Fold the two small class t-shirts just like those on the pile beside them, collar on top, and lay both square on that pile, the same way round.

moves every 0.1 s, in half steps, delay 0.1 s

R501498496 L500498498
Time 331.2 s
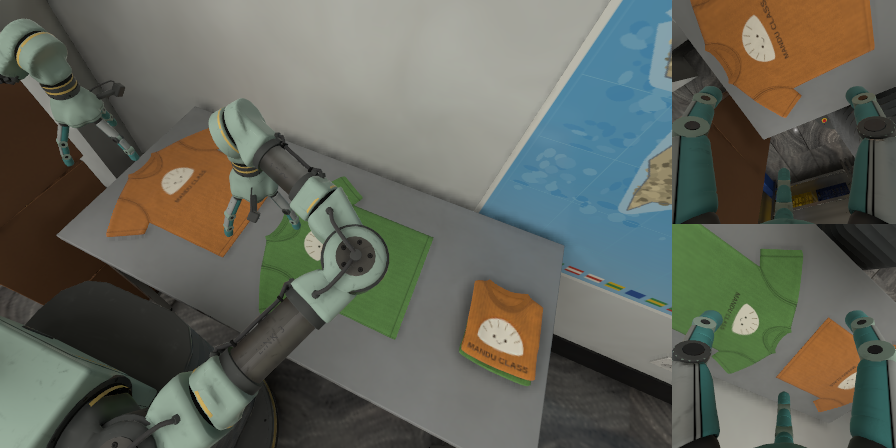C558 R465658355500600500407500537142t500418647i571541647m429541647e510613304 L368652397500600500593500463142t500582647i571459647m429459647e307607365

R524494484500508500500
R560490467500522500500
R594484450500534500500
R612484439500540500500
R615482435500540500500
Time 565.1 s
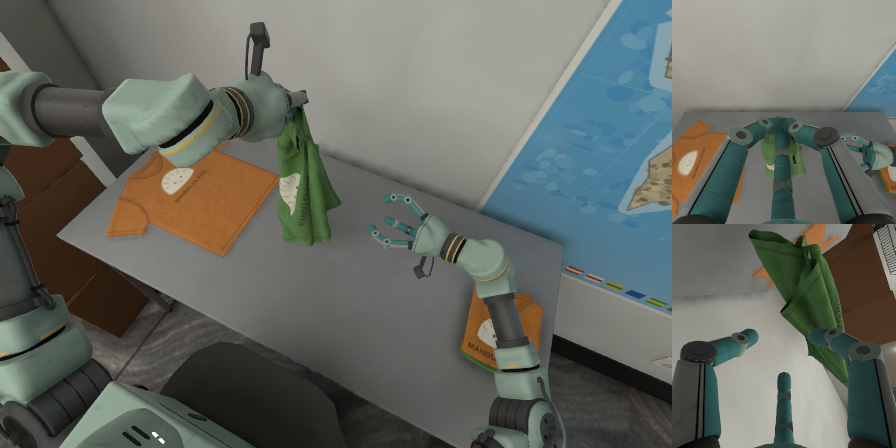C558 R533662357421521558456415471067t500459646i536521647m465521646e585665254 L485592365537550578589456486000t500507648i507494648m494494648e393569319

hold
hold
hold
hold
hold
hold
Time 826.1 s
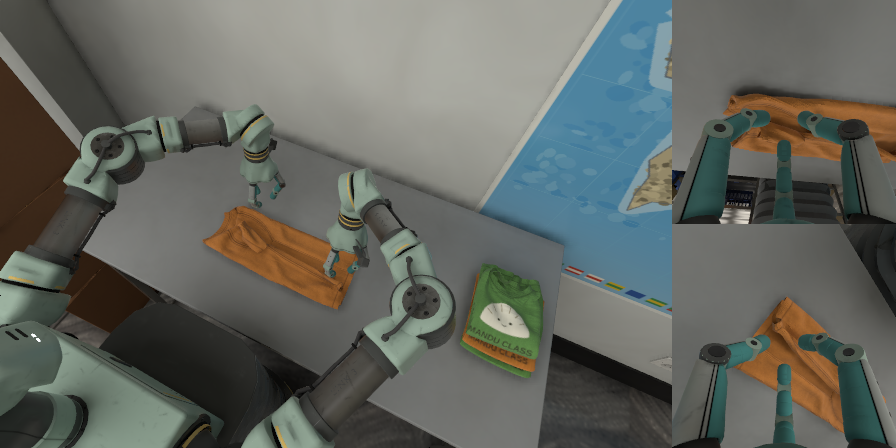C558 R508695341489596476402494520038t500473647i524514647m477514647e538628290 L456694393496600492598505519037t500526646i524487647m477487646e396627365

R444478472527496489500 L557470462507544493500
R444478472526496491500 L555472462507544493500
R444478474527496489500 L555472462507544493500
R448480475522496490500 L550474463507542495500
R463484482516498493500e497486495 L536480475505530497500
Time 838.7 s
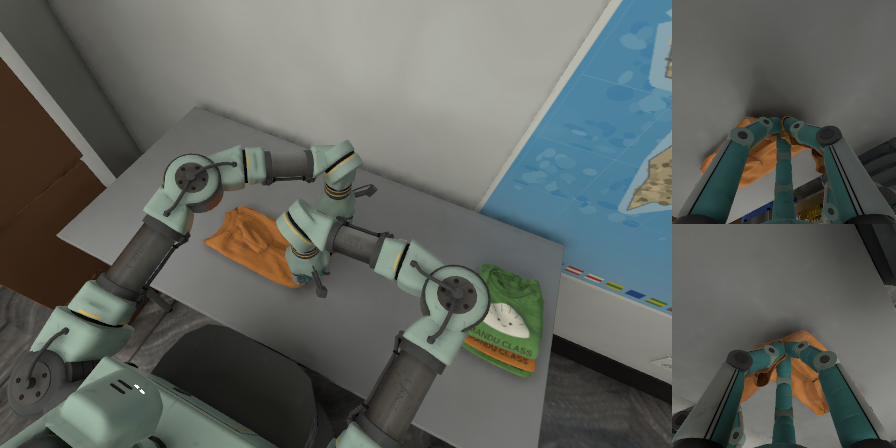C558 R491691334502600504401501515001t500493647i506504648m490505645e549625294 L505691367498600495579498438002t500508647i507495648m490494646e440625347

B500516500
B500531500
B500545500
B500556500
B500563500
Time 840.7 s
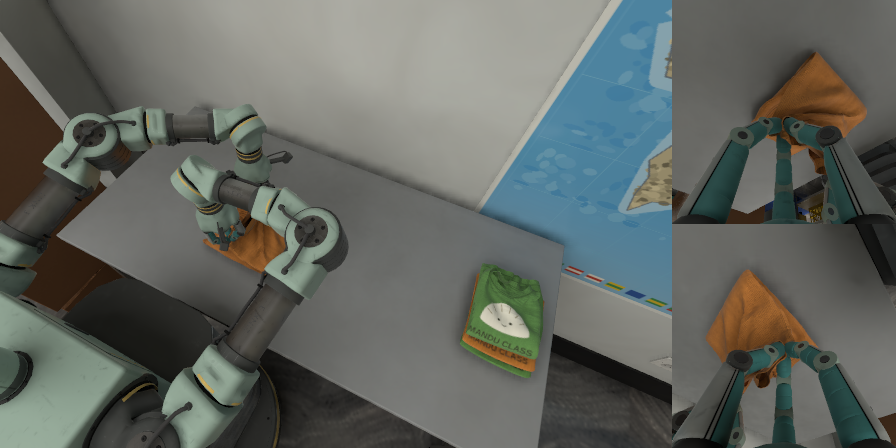C558 R439691359502600504401501515001t500493647i506504648m490505645e496625318 L453691391498600495579498438002t500508647i507495648m490494646e388625371

hold
R489506504498500491500 L489506502496500489500
R478516510493500484500 L478516506490500478500
R469524514490500478500 L469524512486500469500
R466526516489500475500 L467526514484500466500
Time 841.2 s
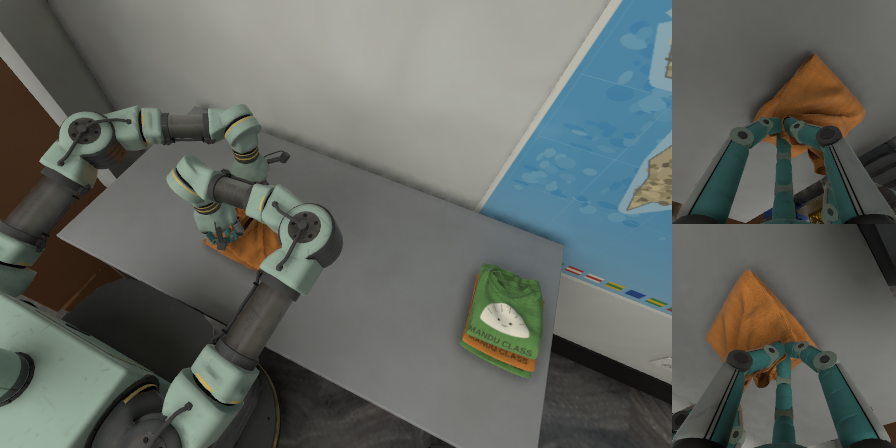C558 R437693359507600502401507515001t500493647i506504648m490505645e493624321 L452693392505600492578491438002t500508647i507495648m490494646e384626374

R466524516489500475500 L469526514484500466500
R469524514489500475500 L471524511484500466500
R471524513491500476500 L471524511484500466500
R471526513491500476500 L471526511484500466500
R469530512491500476500 L471532511484500466500
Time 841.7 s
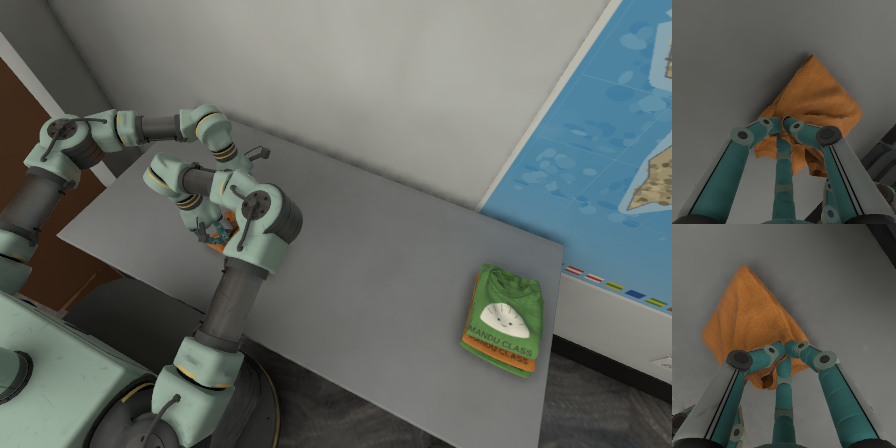C558 R431699363525597494404525513001t500493647i506504648m490505645e476623329 L446698395529594481573465441002t500508647i507495648m490494645e364636382

R467536512490500478500 L471538511486500469500
R467542512490500478500 L471542511486500469500
R467542512490500478500 L471544511486500471500
R469544512492500478500 L472544509486500469500
R469540510492500480500 L474540507487500471500
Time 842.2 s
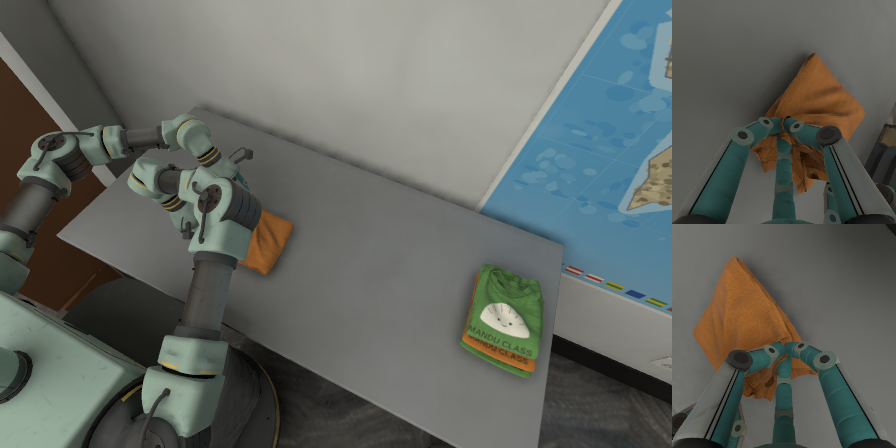C558 R425707366541590487410542511001t500493647i506504648m491505645e456627335 L441707397549582471562443446002t500508647i507495648m490494645e349650385

R480528506495500487500 L481528504492500480500
hold
Rt500524484
R503498496
L503496496500500500500
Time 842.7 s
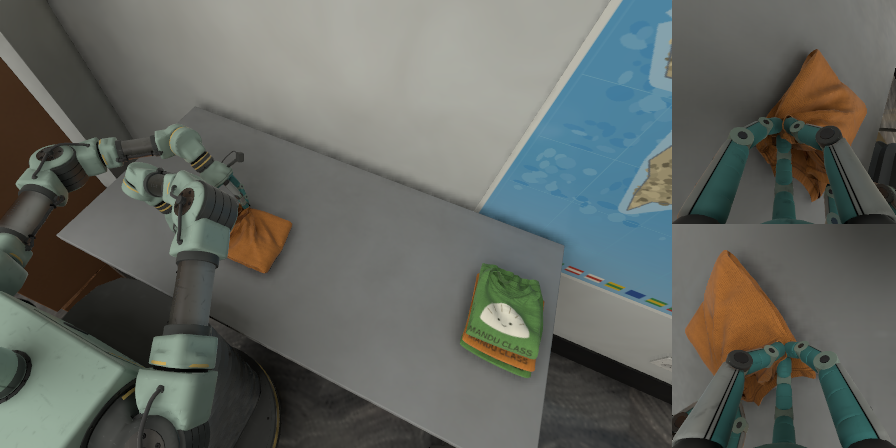C558 R421712367548586484413549509001t500493647i506504648m491505645e445632337 L438712398558574467555434448002t500508647i507495648m490494645e342660384

hold
hold
hold
L503496496
hold
L503496496
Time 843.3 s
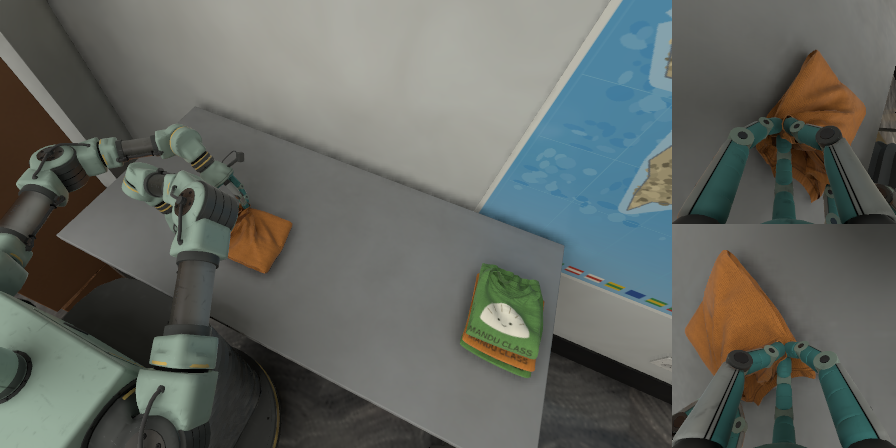C558 R421712367547587484413549509001t500493647i506504648m491505645e445632337 L438711398558574467555434449002t500508647i507495648m490494645e342660384

hold
hold
R498496498502500502500t500520487i473484478m521488485 L500496498t500479486i474516477m523513483
R496494497501500504500t500502495i491494491m506496495 L498494500502500502500t500497494i492506490m508504493
R495494497503500507500t500484499i513507498m488507501 L496494501501500504500t500516499i513494498m489494500
R494494499503500507500t500479500i521512499m482511502 L493494503503500505500t500521500i521489499m482489502
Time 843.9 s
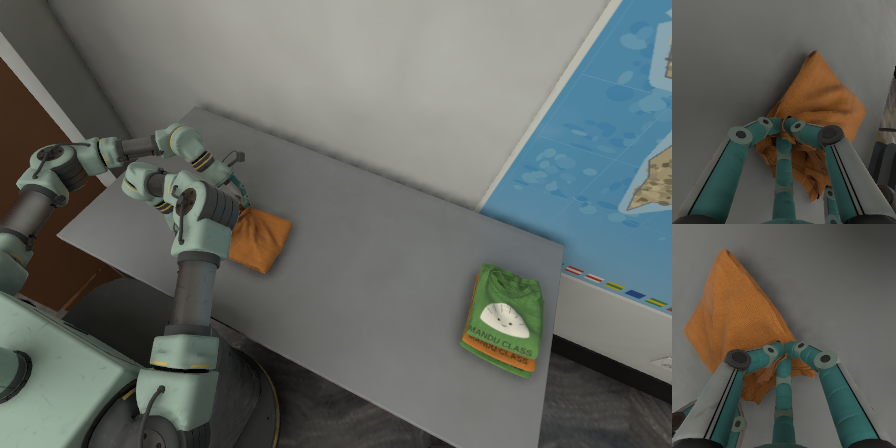C558 R421711367546587484413548510002t500491646i507504647m490505644e445632337 L438711398558575467555435448003t500509645i508495646m490495644e342659384

R492494498503500507500t500474501i525514500m479513503 L493494503503500505500t500526501i523487501m479487503
R492494498503500507500t500486501i515509501m488507502 L493494503503500505500t500514501i514492501m487492502
R492494498503500507500i506503500 L494494501t500505500i505497500m495497500
R494494499503500507500t500501500i500500501m500501500 L496494501501500504500
R494494499503500507500t500501500m501500500 L496494501501500504500t500499500m501501500
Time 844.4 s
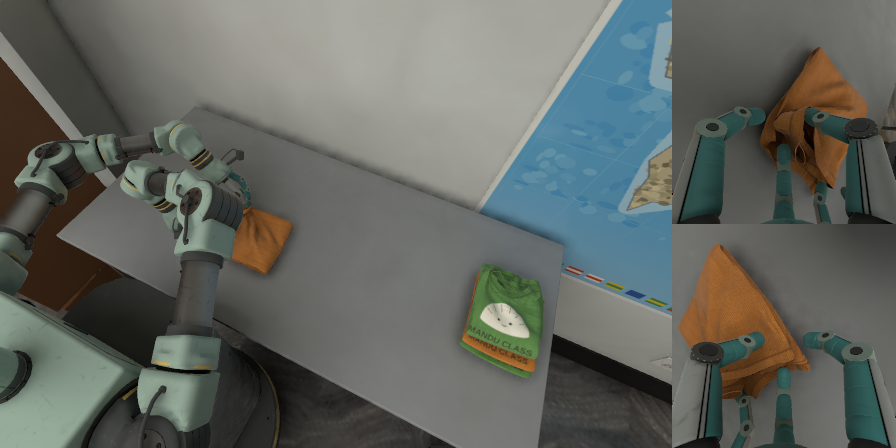C558 R419711367542590486411543510051t500466647i529517646m471516647e447632337 L436711399556577468557437447050t500533646i528483646m471483646e342657384

R494494499503500507500 L495492503503500507500
R490490500504500509500 L491490504504500509500
R485486501508500512500 L486484507507500514500
R482482500509500514500 L484482511509500518500
R482482500509500516500 L482480511510500520500
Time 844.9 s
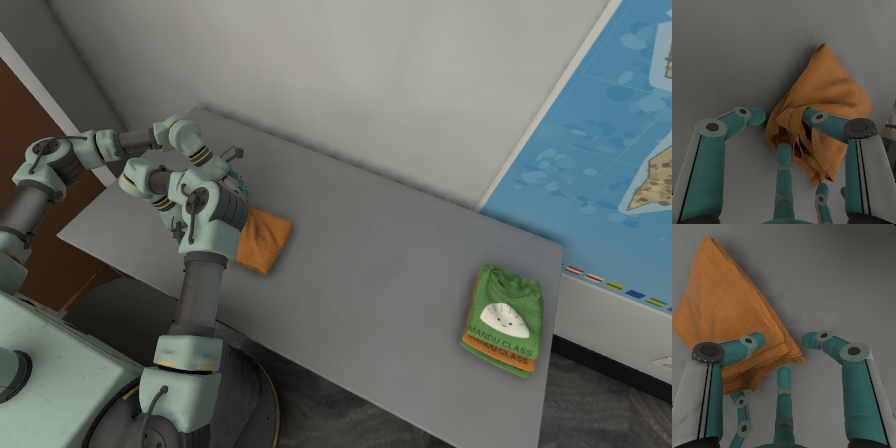C558 R416709368536593489408537512049t500467646i528516647m472516647e450631337 L434709401550581471561442446049t500533646i528483646m472484646e343655384

R479480502507500516500 L484480511510500520500
R481480502507500518500 L482480511510500520500
R485478501507494518500 L486476507512504521500
R492476498507488518500 L491474506516510522500
R497472495507484518500 L495470503518514524500
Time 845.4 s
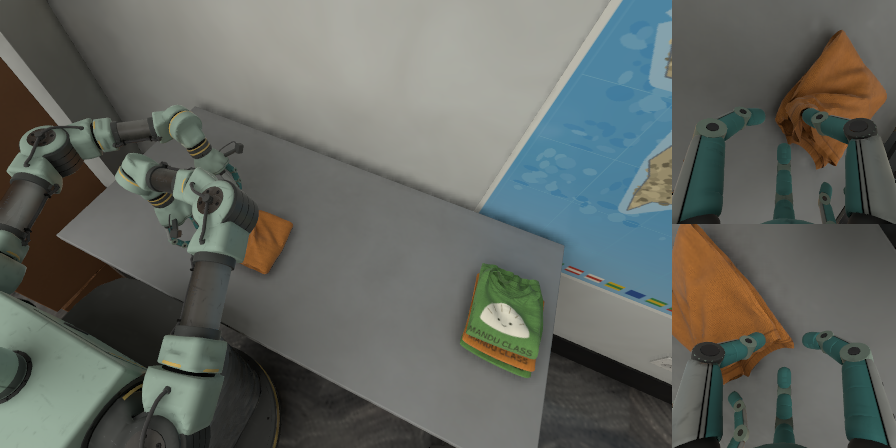C558 R412706369525597494404525512049t500467646i528516647m472516647e455630336 L430706404538590477568456441049t500533646i528483646m472484646e346646385

R499470496507484518500 L496470501518516524500
R501470496504484519500 L496470501518514524500
R499472496505484517500 L496472501516514524500
R499480496504488513500 L496480499511510516500
L498488498506506509500
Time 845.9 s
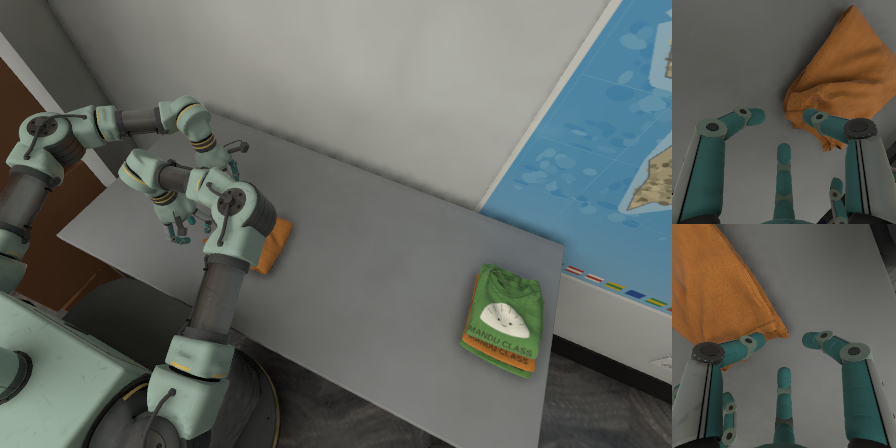C558 R411700369512599500401512501049t500467646i528516647m472516647e463629334 L429700405519597485567476430049t500533646i528483646m472484646e353636383

R500496498
hold
hold
hold
hold
L501498496
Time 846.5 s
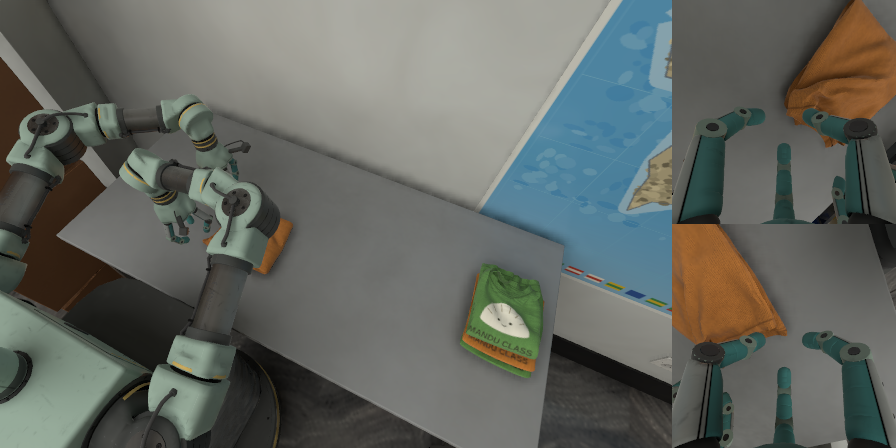C558 R411700369510599501401510499049t500467646i528516647m472516647e465629334 L429700405517598486566479428049t500533646i528483646m472484646e355634383

R503498495
hold
L501498496
hold
hold
R505504497500484500500 L506504493504512503500
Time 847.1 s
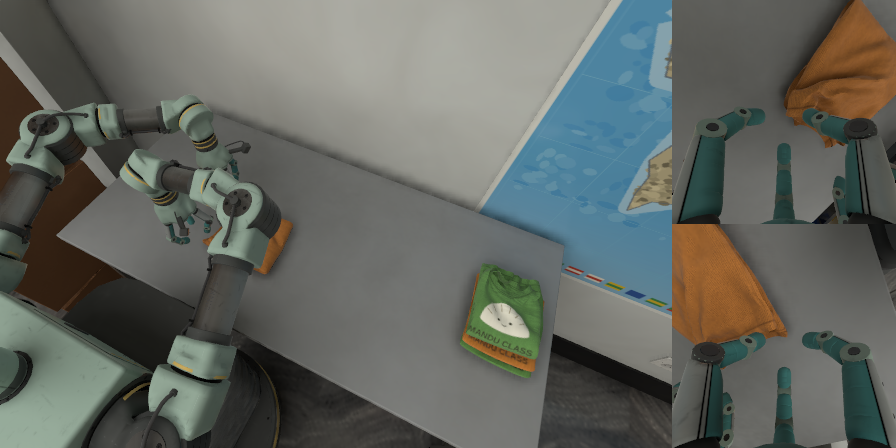C558 R412700369510599501401510499049t500467646i528516647m472516647e466629334 L429700405517598486566479428049t500533646i528483646m472484646e355634383

R511510496500470500500 L508510489505526503500
R515516495498458502500 L511516486507536506500
R517518495498456502500 L511518486507538506500
R517518495498456502500 L511518488507538506500
R515518495500456500500 L511518488507538506500
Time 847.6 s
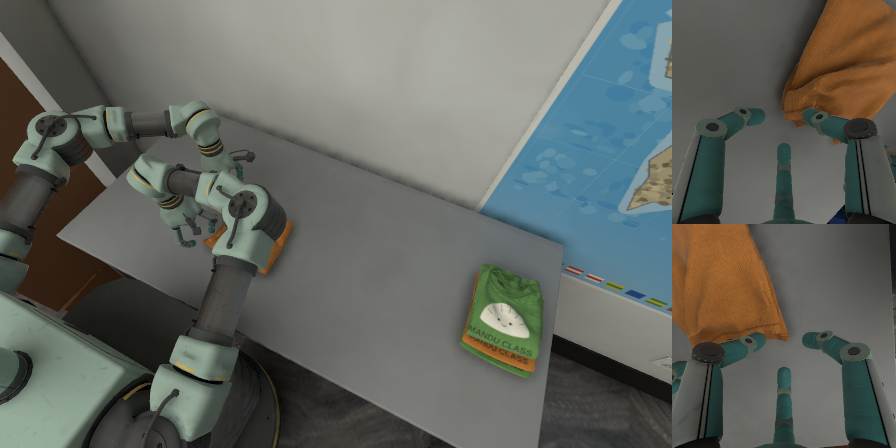C558 R414703368509600502403510476049t500467646i528516647m472516647e468629333 L430703403511599487552483416049t500533646i528483646m472484646e359634383

R515518497500456500500 L511516486507538506500
R515518495500454500500 L511518486507538507500
R517518495500454502500 L513518484507538507500
R515516495500458502500 L511516486507536506500
R511510496500470502500 L508510489505526503500
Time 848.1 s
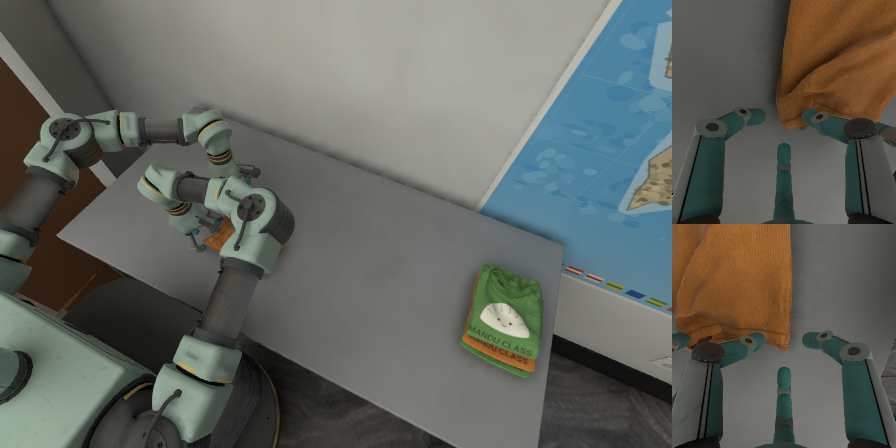C558 R417707368508600505416509446049t500467646i528516647m472516647e472631332 L432707401503599490527489404049t500533646i528483646m472484646e365635382

L503504495
hold
R500498498
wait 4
L498496498
hold
hold
hold
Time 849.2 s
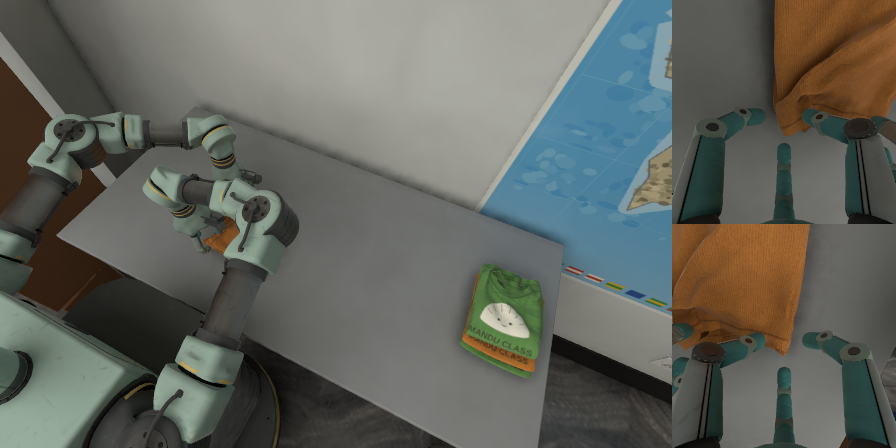C558 R418708368507600505422508438049t500467646i528516647m472516647e474631332 L433708401502600491519491402049t500533646i528483646m472484646e367635381

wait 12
R499514496500494498500 L498514498502506500500
R499528494500488498500 L498528498502510500500
R498542491500484498500 L499542496500512500500
R499542494500484500500 L500542498500512500500
R499530494500488500500 L500530498
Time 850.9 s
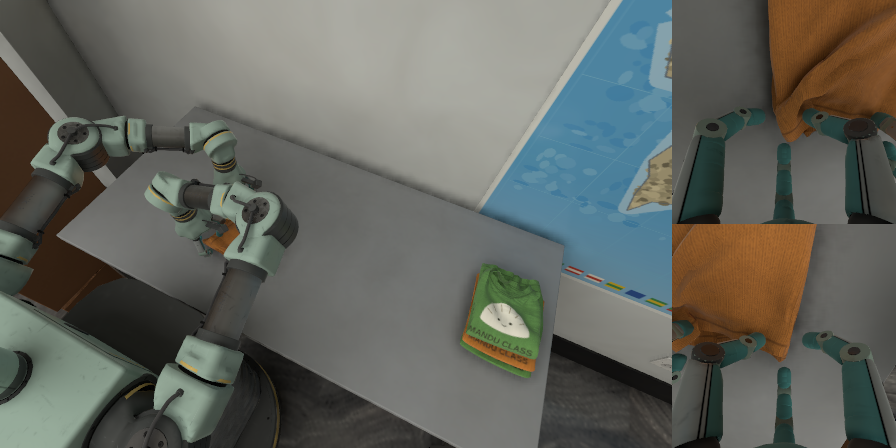C558 R418713367507600506426509433049t500467646i528516647m472516647e473634333 L433713401501600491514491401049t500533646i528483646m472484646e367637381

hold
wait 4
R500498498
hold
R498498500
hold
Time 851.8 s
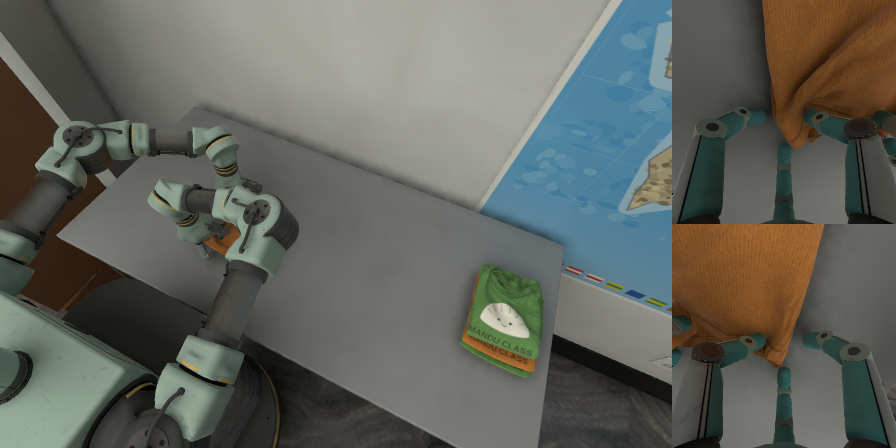C558 R418716367507600506429509430049t500467646i528516647m472516647e473636333 L433716401501600492511491401049t500533646i528483646m472484646e368640382

hold
R500498498 Lt500499501
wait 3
Rt500501500
R500500498 L499500496
R500504498 L499502496
R500506498 L499504496t500501499
R500506498
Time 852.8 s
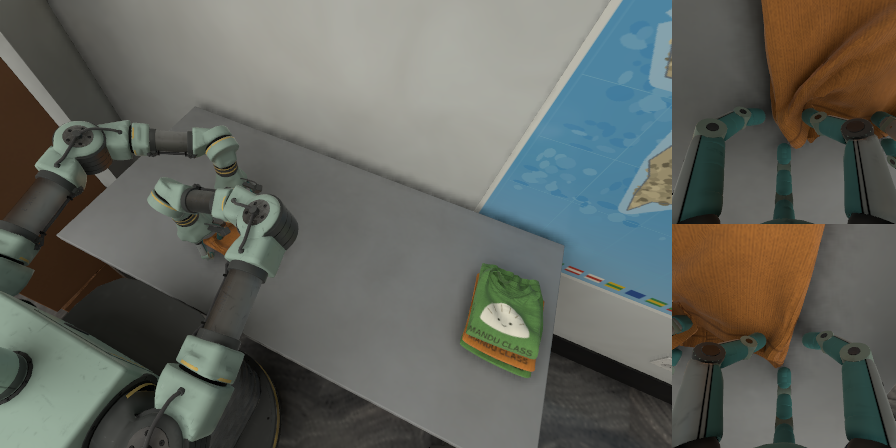C558 R418717367507600506429509430048t500468646i528516647m472516647e473636333 L433717400501600492511491401048t500532647i528483646m472484646e368640382

R500506498 L500502498
Rt500500501 L500502498
hold
Rt500499501 L500502498
L498504498
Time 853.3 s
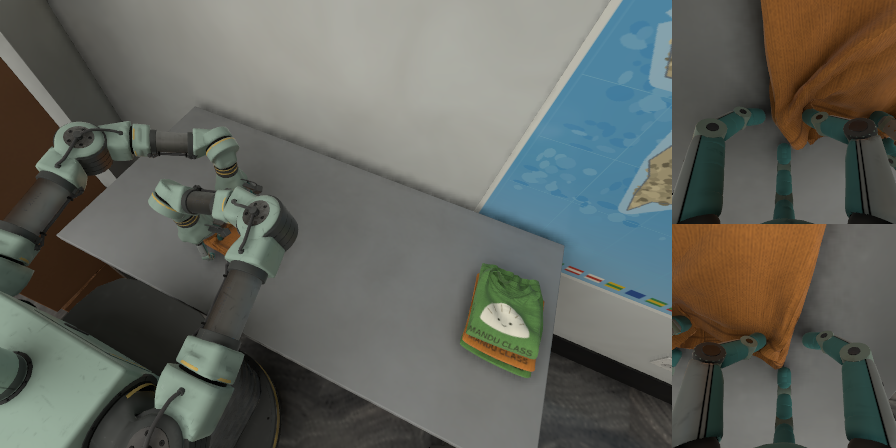C558 R418718367507600506429510430048t500468647i528516647m472516647e473637333 L433717400501600491511491401048t500532646i528483646m472484646e368640382

R500504498t500499500 Lt500501501
hold
hold
L500504498
hold
Lt500502501
L498504498
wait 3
R502504498t500505500i495497500m504497500 Lt500496500i496502500m504502500
R504504501 L499504496
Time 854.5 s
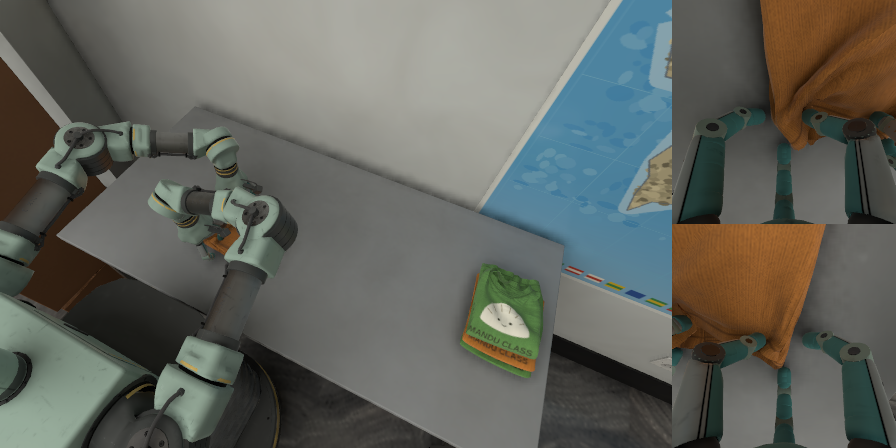C558 R418718367508600506429510430049t500468647i528516647m472516647e473637333 L433717400501600491511491401048t500532646i528484646m472484646e368641382

Rm504497500 Lt500496500m504502500
R504504501t500499500i495497500m504497500 L499504496t500496500i497502500m504502500
R504504501i495497500m504498500 L499504496t500496500i497502500m504502500
R504504501i495497500m505498500 Lt500501500i497502500m504502500
R506504501i495497500m505498500 L499502496i496502500m504503500
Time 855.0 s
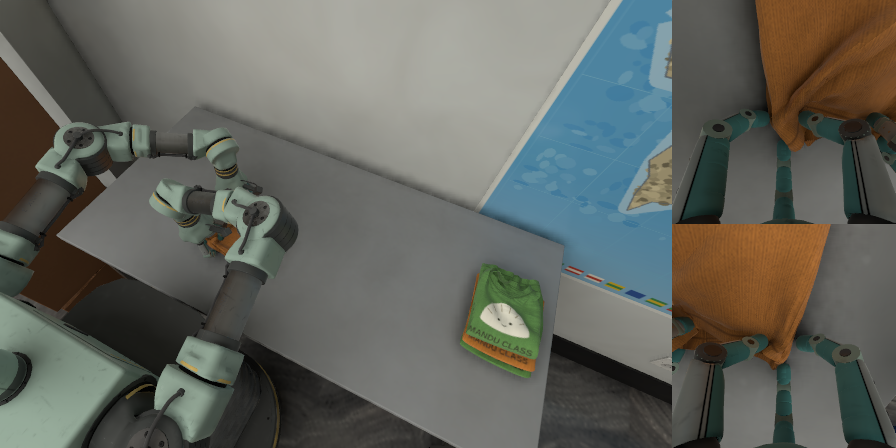C558 R418718368508600506429510430036t500471646i520512647m478512647e473637333 L433717399501600491511491401036t500527646i523487646m478487646e368641382

R506504501i495497500m505497500 Li497502500m504503500
R506504501i495497500m505497500 L499504494t500502501i496502500m504503500
R506504501i495497500m505497500 Li496502500m504502500
R506504501i495497499m505497499 L499504494i496502500m504502500
R507504504i495497499m505497499 L499502494i496502500m504502500
